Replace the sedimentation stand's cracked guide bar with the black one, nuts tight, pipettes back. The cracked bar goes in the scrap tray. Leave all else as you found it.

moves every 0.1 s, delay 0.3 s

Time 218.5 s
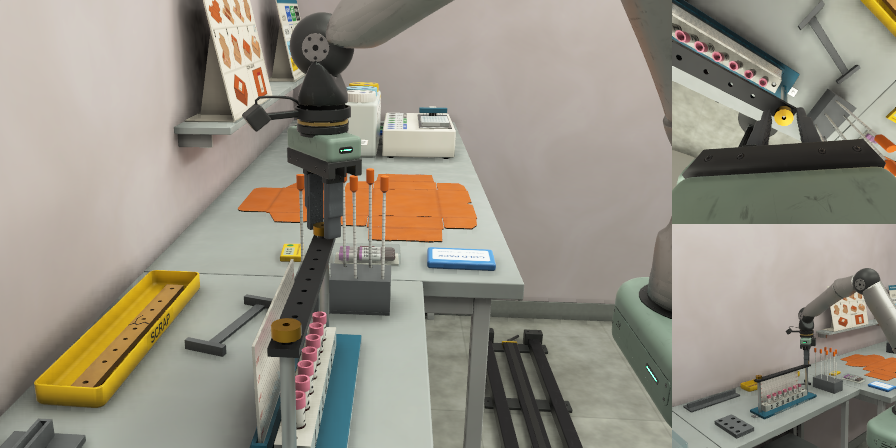C517 R494569464500600500446500584036e575472451

R500500500500447500500
R500500500500448500500
R500500500500447500500
R499500500500447500500
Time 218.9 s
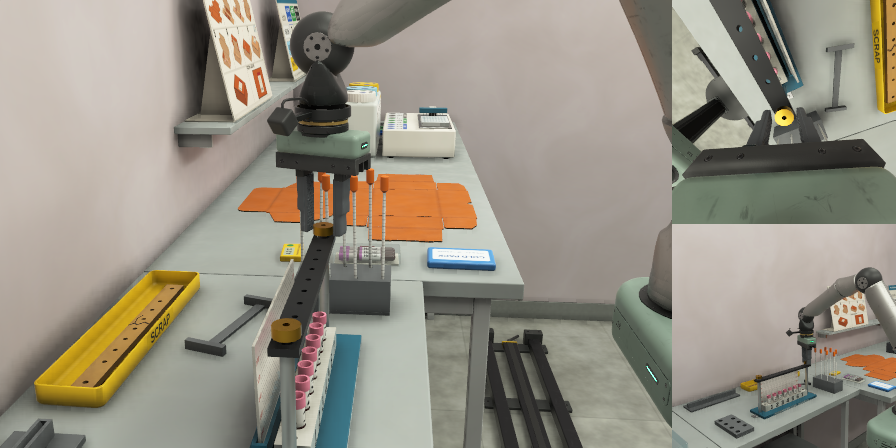C517 R494569464500600500403500524036e575471456

R500500500500448500500
R500500500500447499500
R500500500500447499500
R500500500500447500500
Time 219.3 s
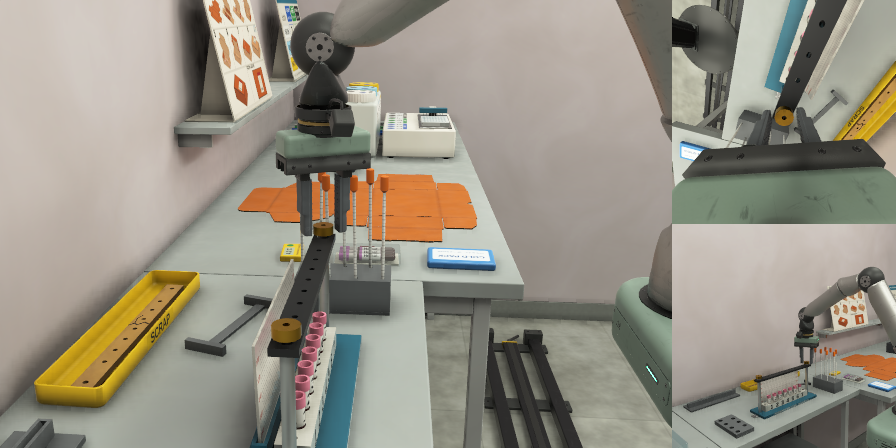C517 R494569464500600500415500447036e575471460

R500500500500448500500
R500500500500448500500
R500500500500447500500
R500500500500447500500
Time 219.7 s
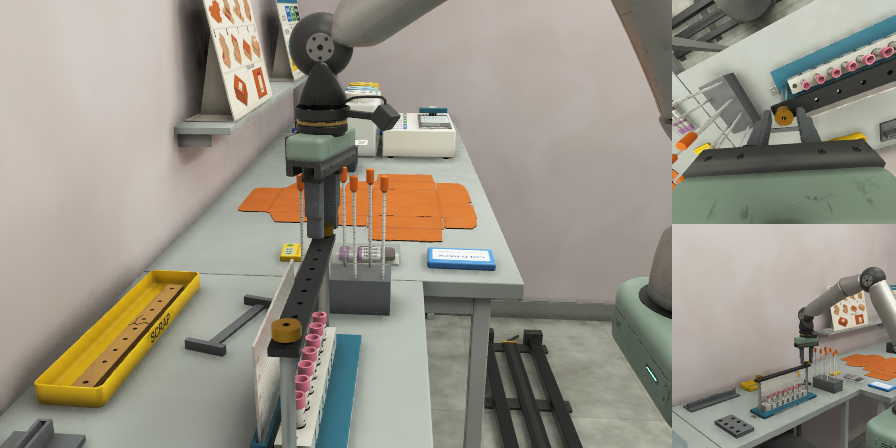C517 R494569464500600500479500402036e575471464

R500500500500447500500
R500500500500447500500
R500500500500447500500
R500500500500448500500
